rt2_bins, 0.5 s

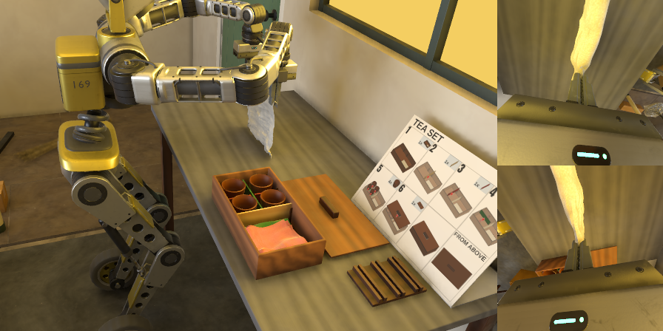R 481 -129 210, 0 0 -100, 100 4 0, 2. L 472 75 209, 0 1 -100, -100 -5 0, 2. Base. Camera -58 -1337 803, 31 79 -53, 94 -32 7

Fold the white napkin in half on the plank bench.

0 98 127 97 128 128 128 255 98 126 97 128 128 128 247 128 128 128
